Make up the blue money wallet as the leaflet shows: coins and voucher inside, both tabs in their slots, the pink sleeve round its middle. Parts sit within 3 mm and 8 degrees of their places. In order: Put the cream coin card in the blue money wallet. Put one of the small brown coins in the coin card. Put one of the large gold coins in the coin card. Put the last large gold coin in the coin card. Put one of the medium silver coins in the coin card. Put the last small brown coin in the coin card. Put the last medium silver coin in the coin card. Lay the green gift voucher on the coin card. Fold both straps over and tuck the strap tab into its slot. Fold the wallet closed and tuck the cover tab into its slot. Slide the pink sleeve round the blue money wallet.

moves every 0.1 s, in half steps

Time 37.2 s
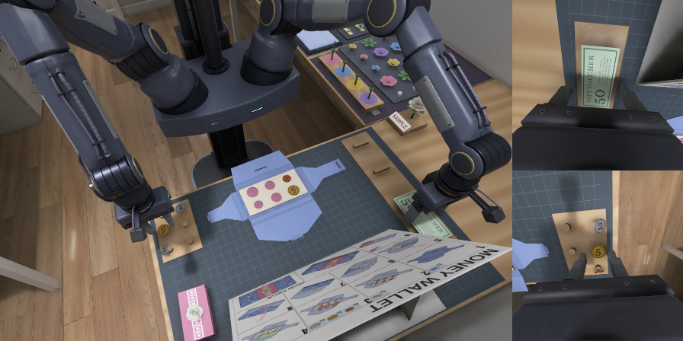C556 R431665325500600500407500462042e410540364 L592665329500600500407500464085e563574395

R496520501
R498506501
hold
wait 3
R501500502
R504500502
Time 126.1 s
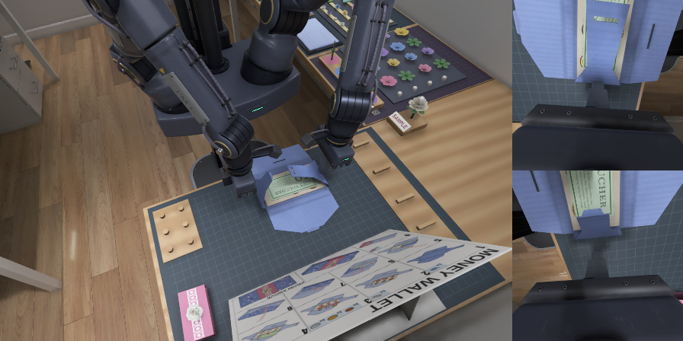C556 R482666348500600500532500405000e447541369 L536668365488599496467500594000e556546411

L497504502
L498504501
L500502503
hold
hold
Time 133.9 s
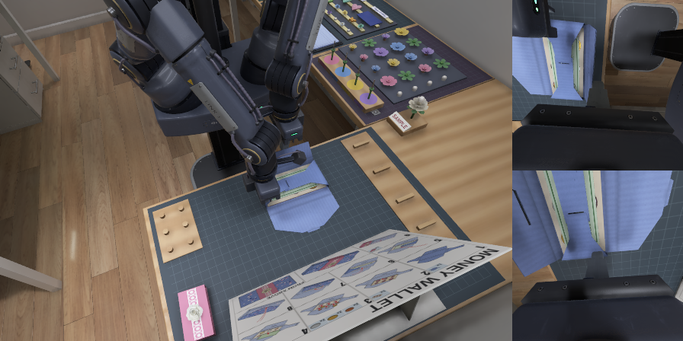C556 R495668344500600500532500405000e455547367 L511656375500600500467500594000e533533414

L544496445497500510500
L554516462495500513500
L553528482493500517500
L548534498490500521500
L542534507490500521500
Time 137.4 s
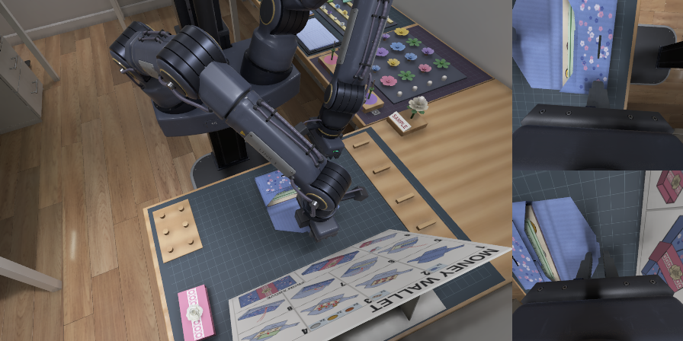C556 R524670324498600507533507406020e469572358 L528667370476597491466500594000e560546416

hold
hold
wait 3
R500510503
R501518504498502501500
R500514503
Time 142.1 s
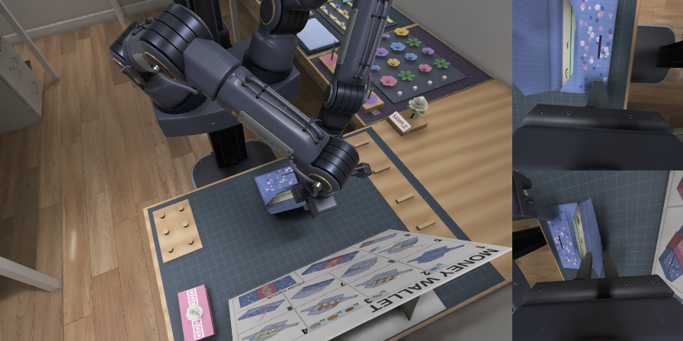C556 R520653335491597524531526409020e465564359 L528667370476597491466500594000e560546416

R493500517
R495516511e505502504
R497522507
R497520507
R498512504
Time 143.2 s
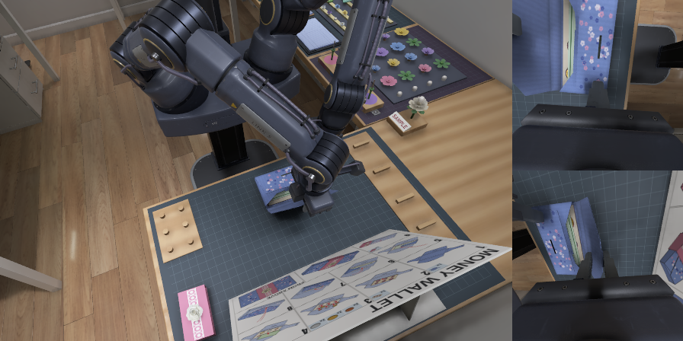C556 R520659335495599512532512406020e466561362 L528667370476597491466500594000e560546416

R505510479468500489500
R506510484480500492500
R504512488490500497500
R504514488493500497500
R503512490492500496500
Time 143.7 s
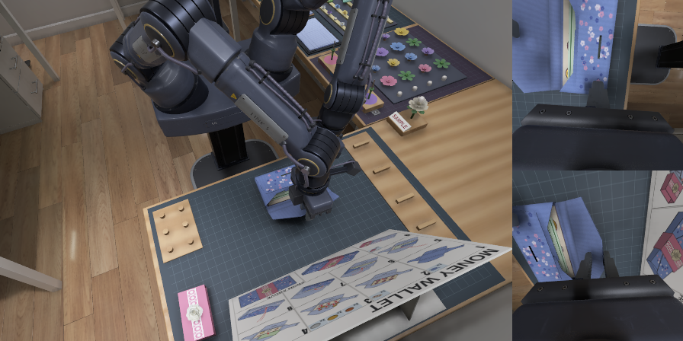C556 R522662331501600497532497405021e467558365 L528667370476597491466500594000e560546416

R501506494493500497500
hold
hold
hold
hold
hold
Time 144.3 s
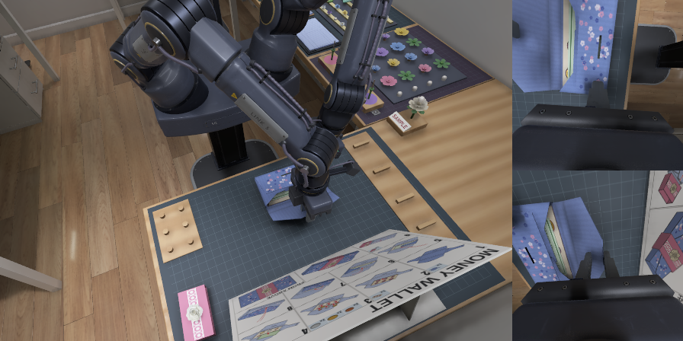C556 R522663330501600495532495405022e467558365 L528667370476597491466500594000e560546416

R501510494490500497500
R504522488484500494500
R503524490481500494500
R503524493481500494500
R500524497493500497500
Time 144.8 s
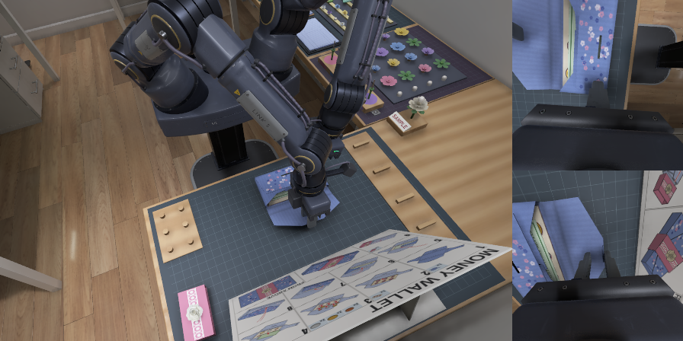C556 R523667328506598483532482407024e470557368 L528667370476597491466500594000e560546416

R499524498507500503500
R498522501513500505506
R498518501513500505500
R496512508510500503500
R495504511
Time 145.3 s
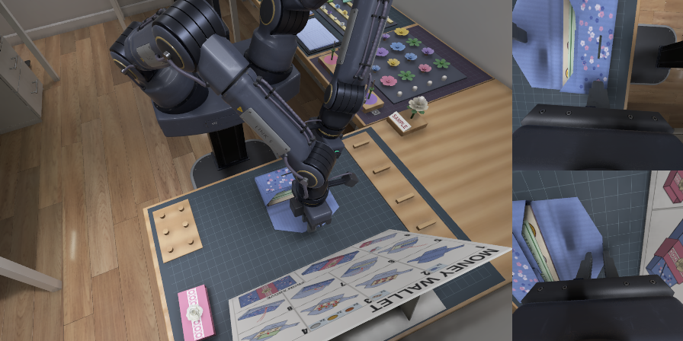C556 R523671327503600491533491406020e470563364 L528667370476597491466500594000e560546416

R495504511504500502500
hold
hold
hold
hold
R500482503500500500504
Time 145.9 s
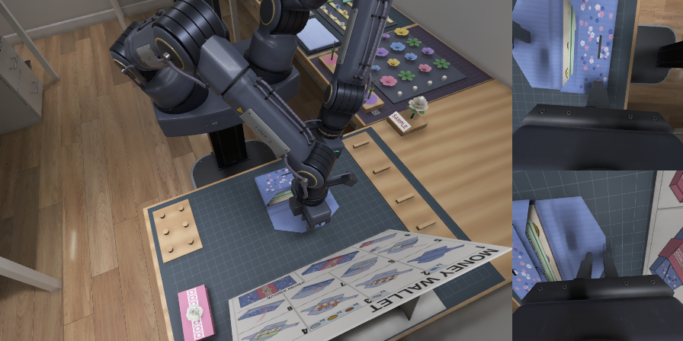C556 R523671328502600493533493406020e470563364 L528667370476597491466500594000e560546416

R500462500500500500480
R501450492
R503452481503500500500
R506472464510500503500
R510496452512500504500
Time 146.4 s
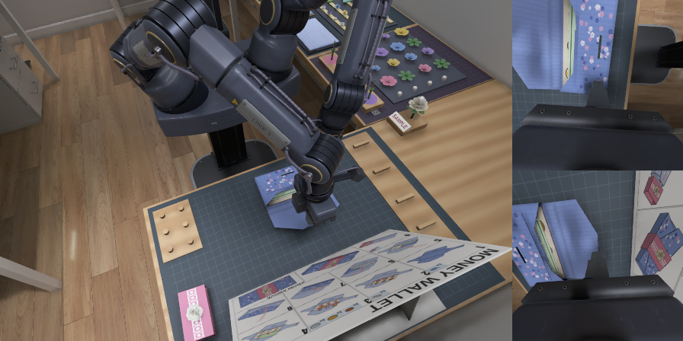C556 R524661324501600496533496406000e467561363 L528667370476597491466500594000e560546416

R506518464
R501526484503500500500
R500518497
hold
hold
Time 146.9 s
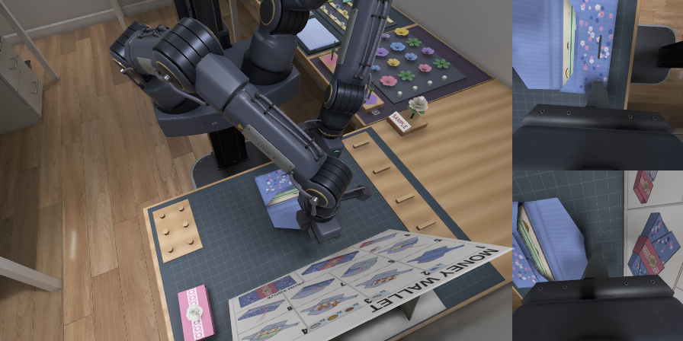C556 R525665319500600500533500406000e469569359 L528667370476597491466500594000e560546416

hold
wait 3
R495516506498502501500
R492532510
R493524515
R493506515
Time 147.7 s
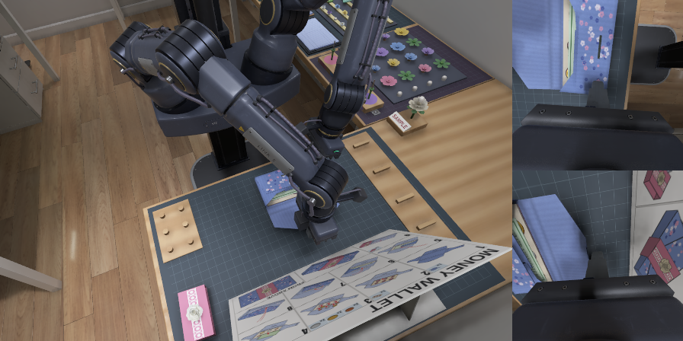C556 R524670321499600499532500405000e469570359 L528667370476597491466500594000e560546416

R493482515
R493464517
R492454523
R489452532
R485452542
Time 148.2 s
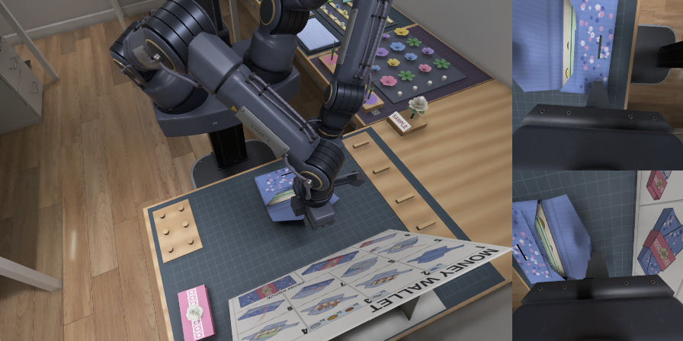C556 R522661326500600499532499405000e466560362 L528667370476597491466500594000e560546416

R482454551
R479460561
R478470567
R476488570
R478508567
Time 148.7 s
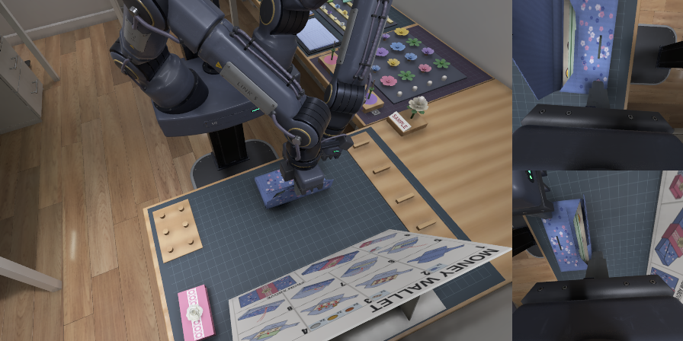C556 R516652342500600499532499405000e460547371 L528667370476597491466500594000e560546416

R483532549
R490548527
R496552508
R501546494
R500538493
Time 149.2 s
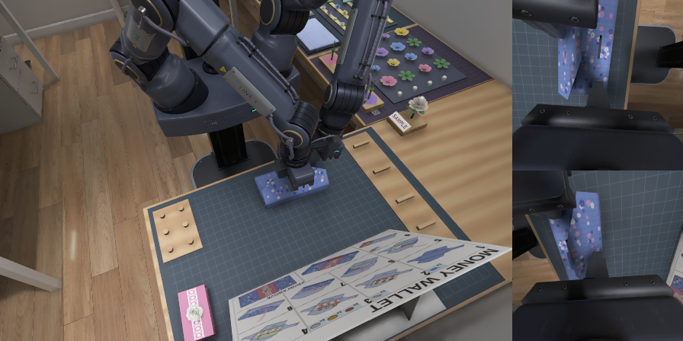C556 R514663348500600499532499405000e463549371 L528667370476597491466500594000e560546416

R499528496
R499516498
hold
hold
hold
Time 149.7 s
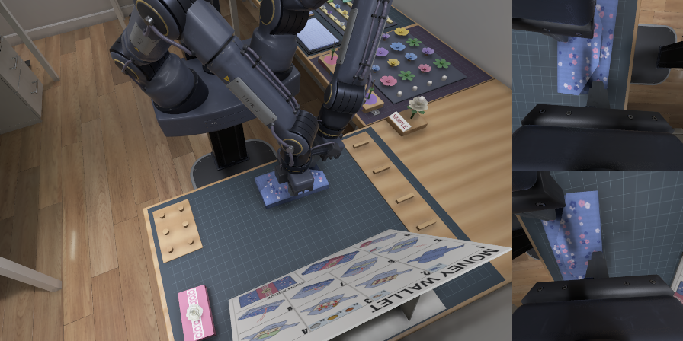C556 R514666348500600500532500405000e465551370 L528667370476597491466500594000e560546416

hold
hold
hold
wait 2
R501500494
R501502494 L497516502
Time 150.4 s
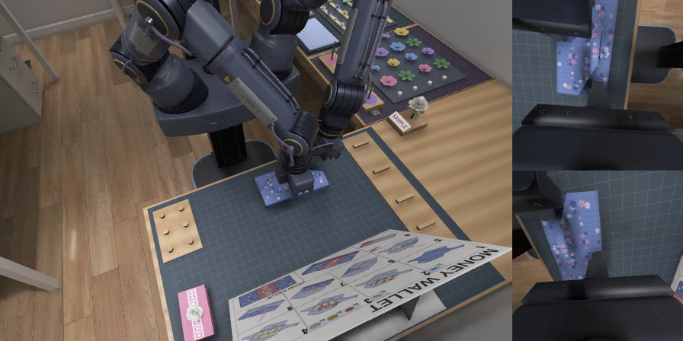C556 R515666348500600499532500405000e465551369 L528667370476597491466500594000e560546416

L498516501
hold
R500500497
hold
hold
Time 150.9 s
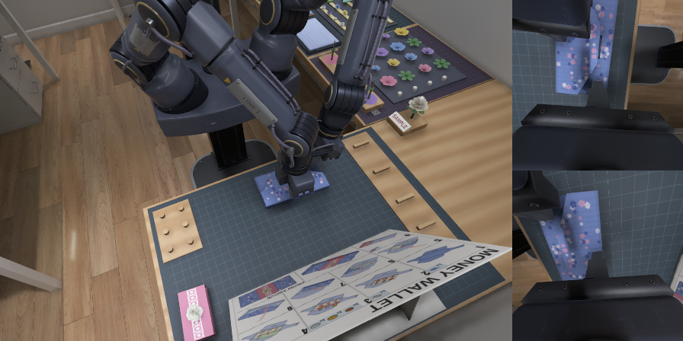C556 R515667347499600499532500405000e465552369 L528667370475597491466500594000e560546416

hold
hold
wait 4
R498502501
hold
hold
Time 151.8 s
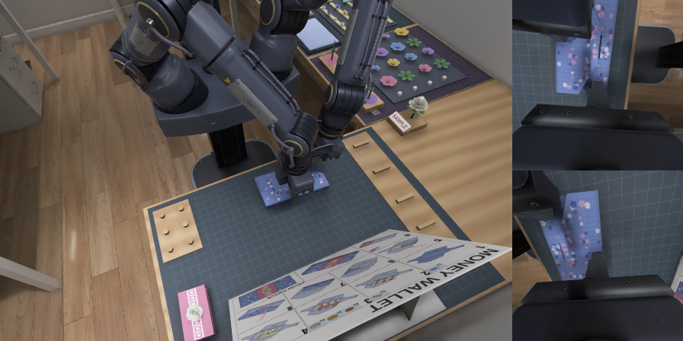C556 R515667347500600499532500405000e465552369 L528667370475597491466500594000e560546416

R500500500500500500500
hold
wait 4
R498500501
hold
hold
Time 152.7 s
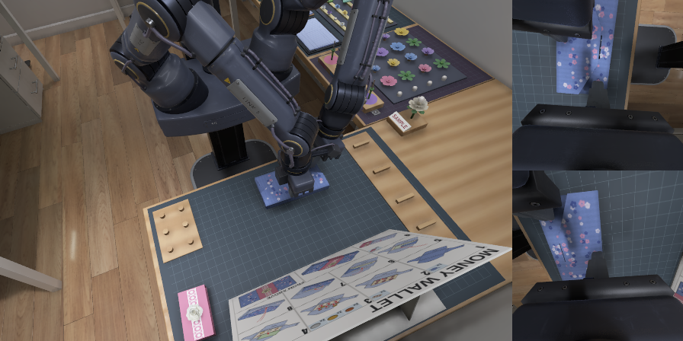C556 R515667348500600500532500405000e465552369 L528667370475597491466500594000e560546416

R498500501
R500502503
hold
hold
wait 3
R498484501 L497498502
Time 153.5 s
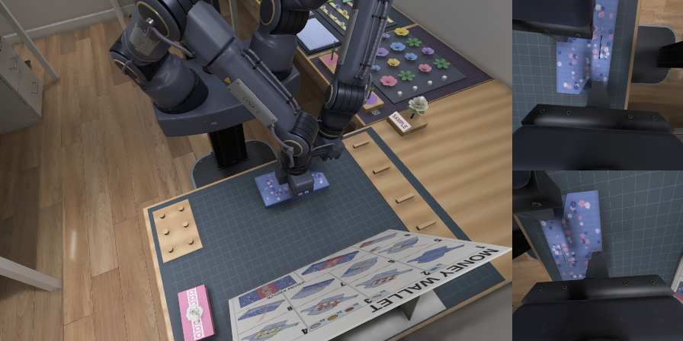C556 R515667348500600499532499405000e465552369 L528667370476597491466500594000e560546416

R496462501e486478512 L498478497502500499540
R486440498e471464515 L496464476501502494540
R471428493e459458511 L494464460501502492540
R457418484 L494488463503502493540
R448416475502500499540 L496514476502502496540
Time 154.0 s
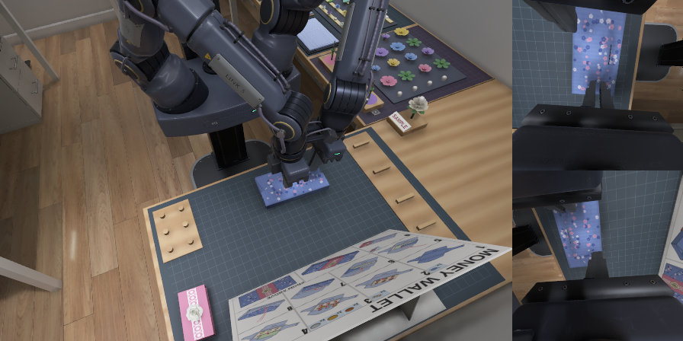C556 R509651346500600499532499405000e456542373 L528662363479598493467499595015e556544415

R441426458502500496540 L498516490499500498540
R433442439501498494540 L498506497499500498540
R431470422503496493540 L498500501499500498540
R428488404505496489540 L498500501500500500540
R429500398505498489540 L500500500500500500538
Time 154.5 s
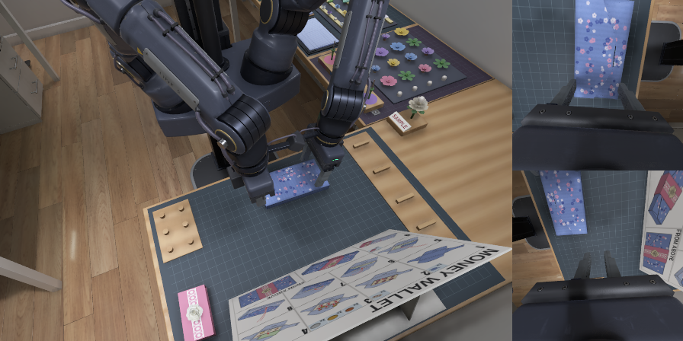C556 R491638327506600502534500406032e436538368 L527664362480598493468500595087e555545412

R429500398505498489540
R431500402504496488540
R431500402504496488540
R429500398504496488535
R431502402504496488500
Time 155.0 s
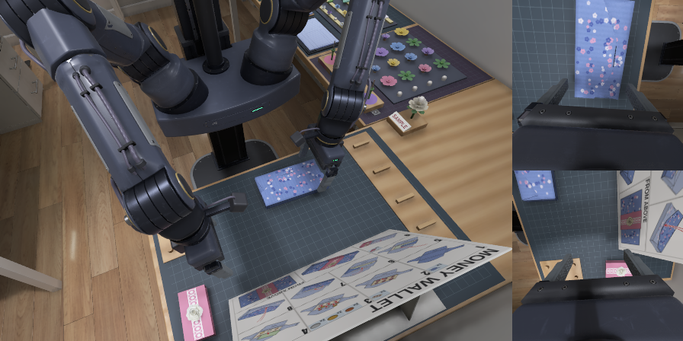C556 R472638298517598507537500407104e423548355 L527664362481598493468500595110e555545412

R438516411503498490500
R447532425501498492500
R469554456501498494500
R485570481
R498568497
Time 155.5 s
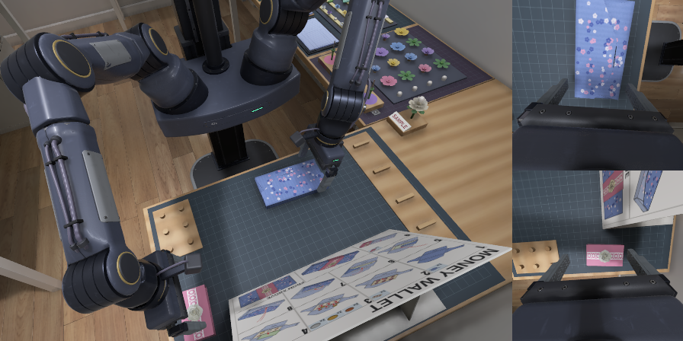C556 R460650282524597510539500408110e419564344 L527664361481598493468500595110e555545412

R500552500
R500530503
hold
hold
hold
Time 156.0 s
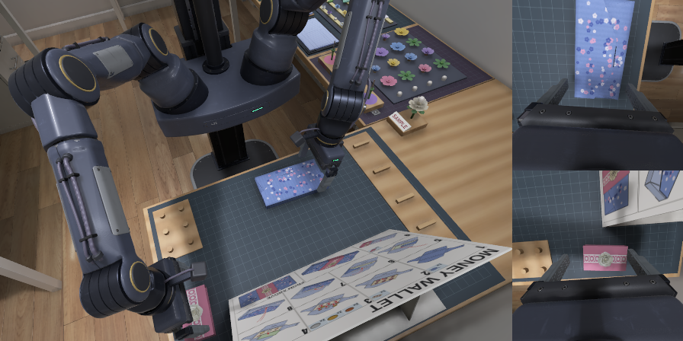C556 R460657281523597510539500408110e420568342 L527664362481598493468500595110e555545412

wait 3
L501500504
hold
R501498504
hold
hold
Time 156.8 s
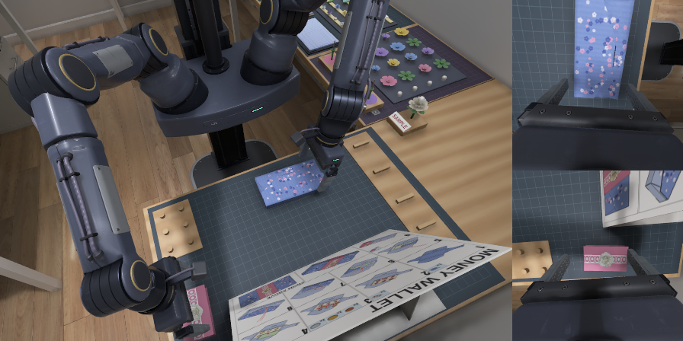C556 R460657282523597510539500408110e420567342 L527664362481598493468500595110e556545412

hold
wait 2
R489502488500506500500 L496506501
R477506474499512498500 L493516500
R475514471499514498500 L493522500
R480518478500512500500 L497520500
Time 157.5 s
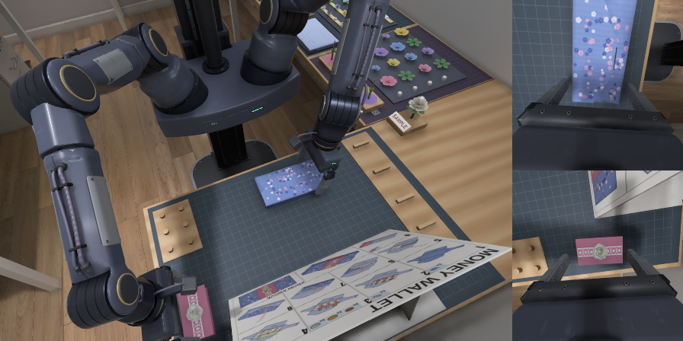C556 R456660277525597508531500405110e419571341 L526668362481598493468500595110e555547410

R488522489500508500500 L500520503
R496524498 L501520502498500501495
R501530502
R501532502 L501502502500500500495
R500530503
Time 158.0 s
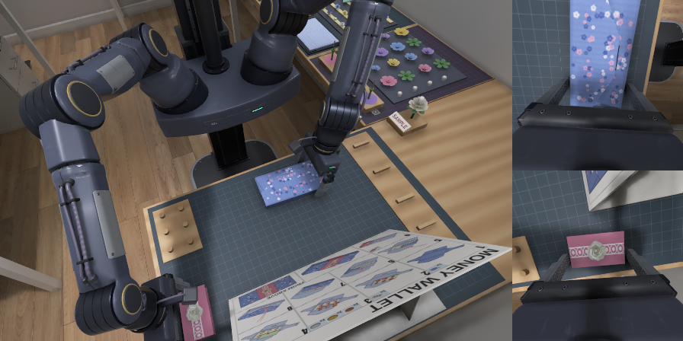C556 R455668275525597507529500404110e419576339 L526671362480598493468500595105e556549407

R500526503
R498516501 L500500503500500500495
hold
R501498502 L498498501500500500495
hold
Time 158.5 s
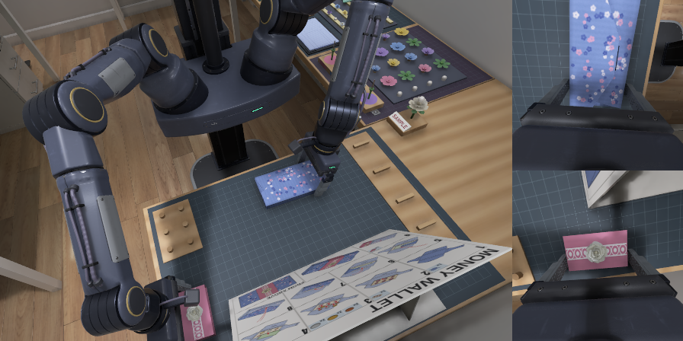C556 R455671275525597507529500404110e419578338 L526671362480598493468500595100e556549407

hold
L501500502500500500495
hold
L501500502500500500495
hold
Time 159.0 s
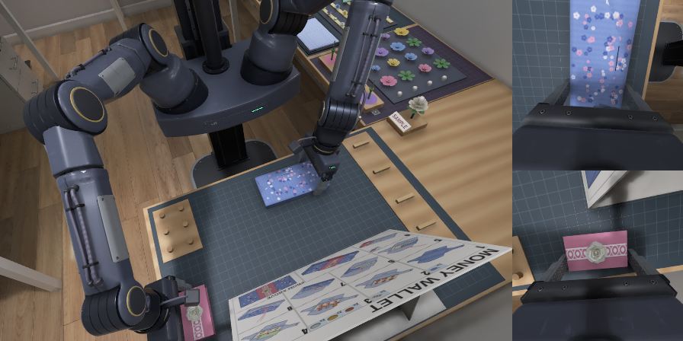C556 R455671275525597507529500404110e419578338 L526671361480598493468500595096e556549407

L500500503500500500495
L500500503500500500504
R500498503500500500497
hold
hold
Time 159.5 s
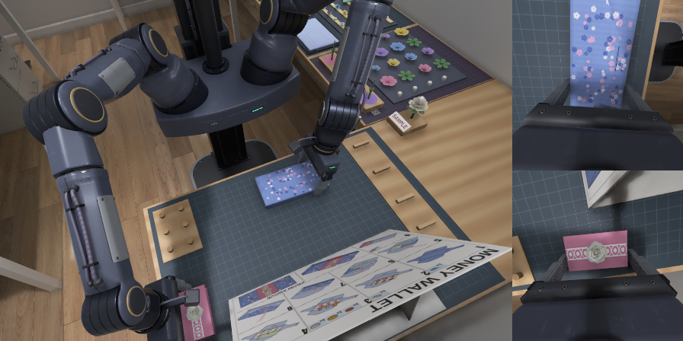C556 R455671275525597507529500404107e419578338 L526671362480598493468500595096e556549407

hold
R500498503500500500497
hold
R501498502500500500497
hold
